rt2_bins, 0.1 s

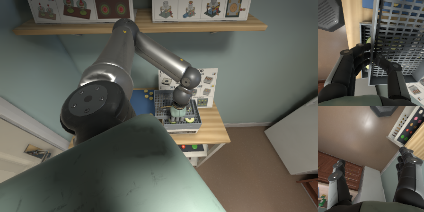R 489 -271 460, 0 0 -100, 0 100 0, 126, tips 0 -75 145, 23 74 147, 0 74 147, -23 74 147. L 374 338 195, 10 17 -98, 49 85 19, 0, tips 0 9 144, 23 -7 146, 0 -7 146, -23 -7 146. Base. Head 58 52. Camera 94 66 783, 33 52 -79, 85 -53 0

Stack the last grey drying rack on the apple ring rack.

0 128 127 128 128 128 128 0 128 128 128 128 128 128 128 128 128 128 128 128 135 118 126 128 128 128 255 128 128 128 128 128 128 128 128 128 128 128 128 128 128 128 128 128
